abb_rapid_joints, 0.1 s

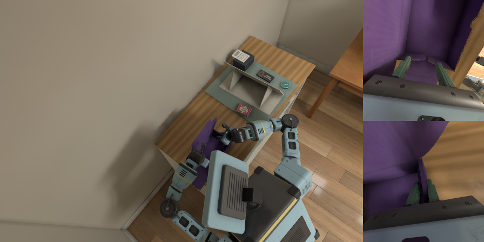R joints 103 58 -72 126 50 -73 58, 550 -225 46, 63 14 -77, 19 -98 -2, 20. L joints 122 15 -81 94 89 -90 -1, 501 -12 77, 5 -15 -99, -98 -18 -2, 63. Torso joints 320. Base. Camera 122 207 1562, 41 -20 -89, -68 -72 -16
T_ROB_R: MoveAbsJ [102.6,58.4,-71.8,126.1,49.7,-73.0,58.0], vmax, fine, tool0;
T_ROB_R: g_MoveTo 19.8;
T_ROB_L: MoveAbsJ [122.5,15.2,-81.4,94.5,89.4,-89.7,-0.6], vmax, fine, tool0;
T_ROB_L: g_MoveTo 63.2;
Set_torso [319.9];
Set_base [0.0,0.0,0.0];

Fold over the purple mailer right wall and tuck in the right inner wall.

T_ROB_R: MoveAbsJ [102.7,57.9,-72.1,125.6,49.2,-74.1,57.9], vmax, fine, tool0;
T_ROB_R: g_MoveTo 29.8;
T_ROB_L: MoveAbsJ [121.5,15.1,-82.2,93.5,89.2,-89.5,-1.1], vmax, fine, tool0;
T_ROB_L: g_MoveTo 65.3;
